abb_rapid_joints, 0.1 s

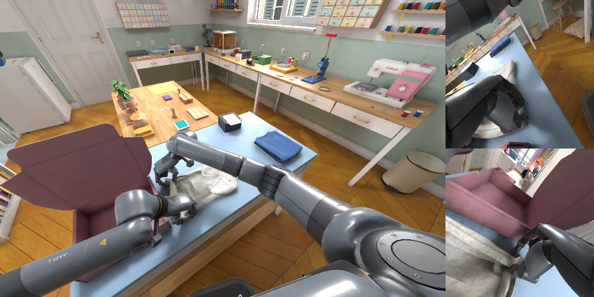R joints 54 15 -49 74 77 -67 -44, 565 119 27, 0 5 -100, -10 99 5, 16, tips 17 24 124, 26 69 125, 6 44 75, -13 40 66. L joints 27 64 -60 141 41 -54 20, 381 54 29, -2 2 -100, -48 87 2, 24, tips 17 -26 124, 25 -67 125, 6 -68 125, -14 -66 121. Torso joints 579. Base. Head -14 43. Camera 130 -20 580, 71 -18 -68, -25 -97 0
T_ROB_R: MoveAbsJ [54.2,14.7,-49.0,74.3,76.8,-67.3,-43.8], vmax, fine, tool0;
T_ROB_R: g_MoveTo 16.4;
T_ROB_R: Set_thumb [17.3,23.7,123.6];
T_ROB_R: Set_index [25.5,69.2,124.9];
T_ROB_R: Set_middle [5.6,44.0,74.7];
T_ROB_R: Set_ring [-13.1,40.0,66.3];
T_ROB_L: MoveAbsJ [27.1,64.4,-60.4,140.6,40.8,-53.6,20.1], vmax, fine, tool0;
T_ROB_L: g_MoveTo 24.5;
T_ROB_L: Set_thumb [16.9,-26.4,123.6];
T_ROB_L: Set_index [25.3,-67.2,124.7];
T_ROB_L: Set_middle [5.6,-67.6,124.6];
T_ROB_L: Set_ring [-14.3,-66.5,120.7];
Set_torso [579.3];
Set_base [0.0,0.0,0.0];
Set_head [-14.3,43.0];

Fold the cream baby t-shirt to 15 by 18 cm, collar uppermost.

T_ROB_R: g_MoveTo 13.4;
T_ROB_R: Set_thumb [16.8,25.4,123.6];
T_ROB_R: Set_index [25.5,66.5,125.0];
T_ROB_R: Set_middle [5.6,44.4,74.3];
T_ROB_R: Set_ring [-13.3,40.7,66.0];
T_ROB_L: g_MoveTo 23.5;
T_ROB_L: Set_thumb [16.9,-25.8,123.8];
T_ROB_L: Set_index [25.4,-66.1,124.6];
T_ROB_L: Set_middle [5.6,-67.1,124.6];
T_ROB_L: Set_ring [-14.2,-66.7,121.4];
Set_head [-14.2,42.9];
